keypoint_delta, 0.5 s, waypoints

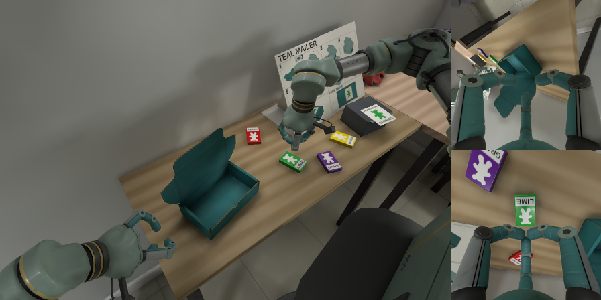R 192 590 554, 0 100 0, -95 0 -33, 5, tips 0 -11 133, 9 5 132, -9 5 133. L -161 541 234, 47 71 52, -57 70 -43, 33, tips 0 25 133, 21 -12 133, -21 -12 133. Base. Camera 675, -3 74 67, 100 4 0

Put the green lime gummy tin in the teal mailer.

R499500499t500500500i500499500m501500499 L500500500438576453562424547t500557513i549472514m450472513 B500500499
